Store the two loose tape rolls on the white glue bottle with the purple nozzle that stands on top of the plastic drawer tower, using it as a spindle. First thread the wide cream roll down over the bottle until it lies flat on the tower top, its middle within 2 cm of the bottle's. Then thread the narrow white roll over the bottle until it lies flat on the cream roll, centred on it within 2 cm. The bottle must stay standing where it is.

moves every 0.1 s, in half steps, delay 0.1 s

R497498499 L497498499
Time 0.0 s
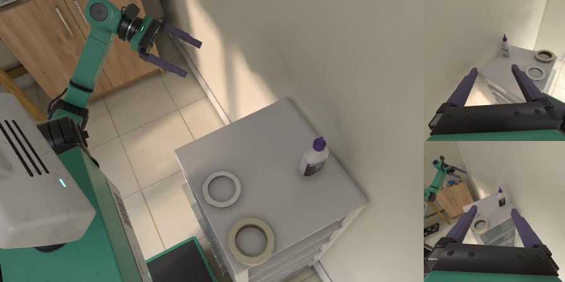C560 R538649262500528596597524492080e477671198 L476656401586540468461510408080e389678378

L507504491502500504500
L523512477501498508500
L542522461502496516500
R499500498 L559530445505494522500
L566534435506492524500
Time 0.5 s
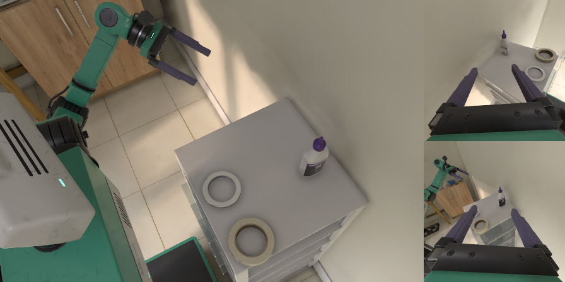C560 R538649262501528596597525492080e477671198 L483659395582548471462508408080e389677379

L567536433504492524500
L564538430504492524500
L560538425506494524495
L554538421505494522500e543434547
L543538421503492523500e568468532
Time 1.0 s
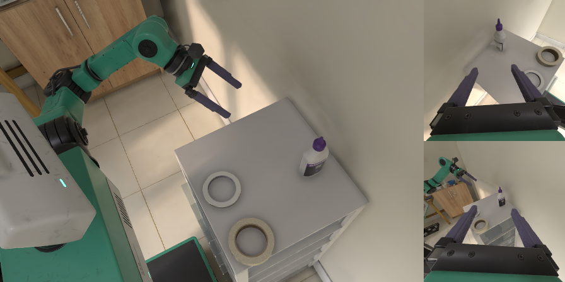C560 R538649262501528596597524492080e477671198 L501670376570568478467504406075e393664389

L535536418502494521495e588510513
L530536411503494518500e597530498
L521536405504496516494e592532487
L508536401504496516500
L495536400502496514492
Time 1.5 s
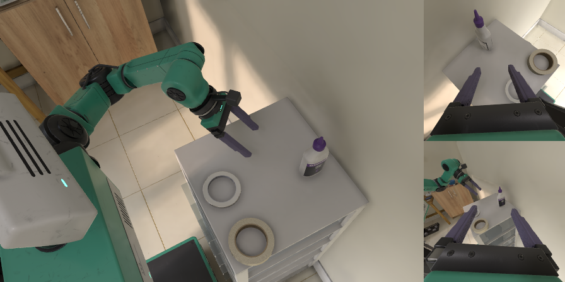C560 R538649262501528596597525492080e477671198 L509681353557580485472502404064e415665392

L485534402500496511500
L481538404501498508493
L480544406502498510500
L482552414502498510496
L483560429500498511500
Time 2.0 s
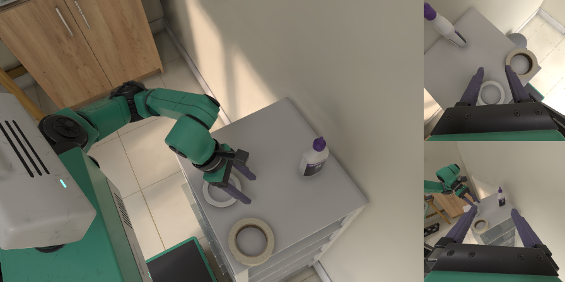C560 R538649262501528596597525492080e477671198 L506692327549586488475501403045e433672384

L485560450499498509500
L489552474500500506500
L494536492
L497518499
hold
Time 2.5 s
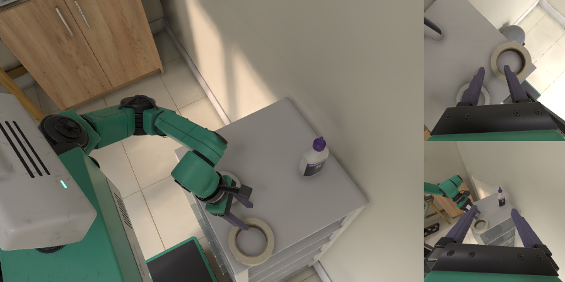C560 R538649262500528596597525492080e477671198 L504706317544589489476500403045e437677378

hold
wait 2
L496498502
L494498502
hold
L496498502
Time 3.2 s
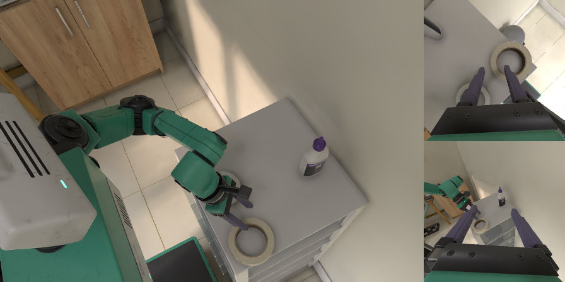C560 R538649262500528596597525492080e477671198 L504706317544589489476500403045e436678378

hold
hold
L506516498500498500500
L516534496
L517538495
L516534496
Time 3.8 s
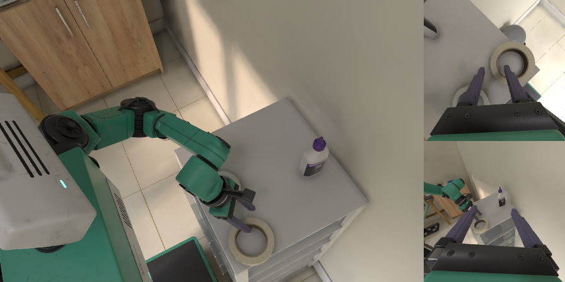C560 R538649262500528596597525492080e477671198 L506711317544589489477500403045e436679377

L513526499
L506518500
L502510499
hold
hold
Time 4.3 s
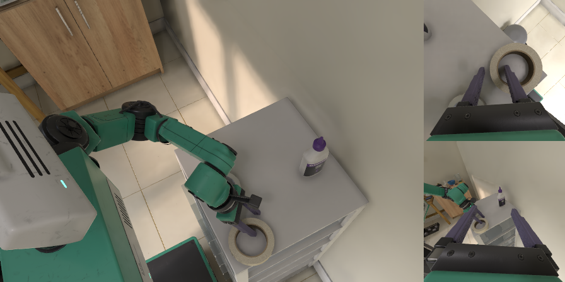C560 R538649262500528596597525492080e477671198 L509716316544589489476500403045e436680375

hold
L498498501500500500460
L498498501500500500460
L498498501500500500461
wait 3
L496486502
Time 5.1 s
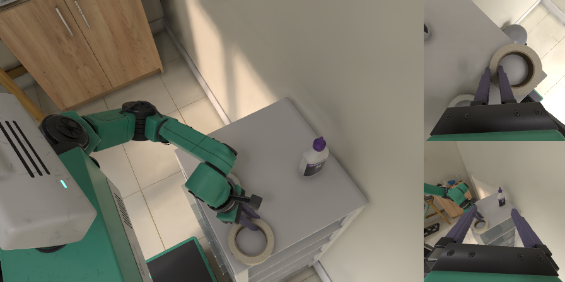C560 R538649262500528596597525492080e477671198 L509716316544589489476500403016e436680375

L496466502500498500500
L504442509500492500500
L516422524500488500500e531484496
L526414537500484500500
L533416549500482500500
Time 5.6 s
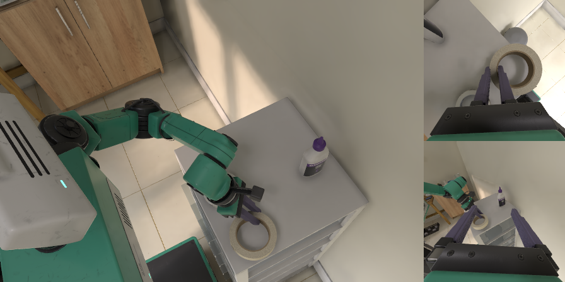C560 R538649262500528596597525492080e477671198 L511705319544589492481500402016e440678375

L539420557500482500500e536448519
L541422561499482498500e531444522
L543426562499482498500e527442519
L544428564500482500500e526440515
L545430566502482499500e525444509
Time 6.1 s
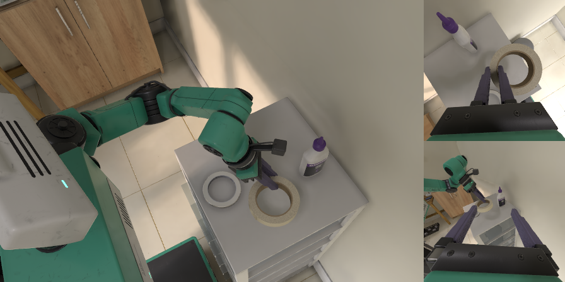C560 R538649262501528596597525492080e477671198 L522684333545589499498500400016e449665379

L546432568501482497500
L548438569499480498500
L552448573499480498500
L551468576501482497500
L551494576501482497500
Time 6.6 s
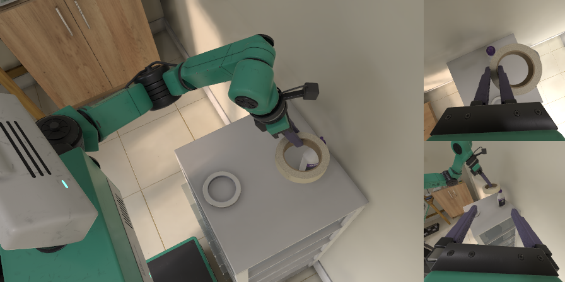C560 R538649262501528596597525492080e477671198 L534669350544590505513499401016e456651379

L542514563501484497500
L527526543501488497500
L514526522501492497500
L504516509
hold
